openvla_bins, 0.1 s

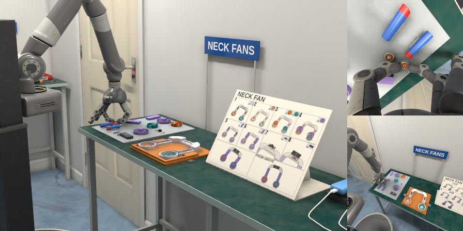R -282 35 2187, 0 97 24, -96 -7 26, 14, tips 0 -21 158, 30 117 164, 0 17 160, -30 117 164. Camera 1378, 1 -97 -24

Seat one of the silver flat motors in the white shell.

128 123 127 128 128 128 1 128 129 127 128 123 131 128 128 128 128 123 131
